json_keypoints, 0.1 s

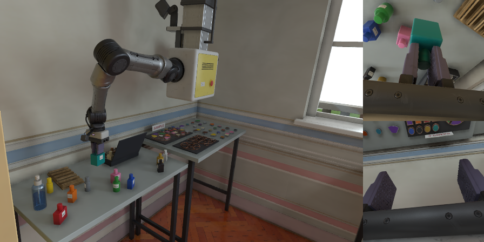R 281 -300 1420, 0 0 -100, 0 100 0, 94. L 197 535 1029, 0 1 -100, 99 16 0, 17. Base. Camera -643 1210 1476, 48 -84 -26, -85 -52 7
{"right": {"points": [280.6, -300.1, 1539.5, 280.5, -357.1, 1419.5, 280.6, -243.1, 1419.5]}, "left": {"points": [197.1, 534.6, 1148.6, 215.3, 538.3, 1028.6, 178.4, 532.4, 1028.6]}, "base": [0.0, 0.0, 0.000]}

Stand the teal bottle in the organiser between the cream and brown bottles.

{"right": {"points": [280.6, -300.2, 1539.3, 280.4, -357.2, 1419.4, 280.6, -243.2, 1419.3]}, "left": {"points": [231.0, 492.1, 1153.5, 240.2, 493.8, 1033.4, 220.4, 491.2, 1033.5]}, "base": [-0.1, 0.0, 0.000]}
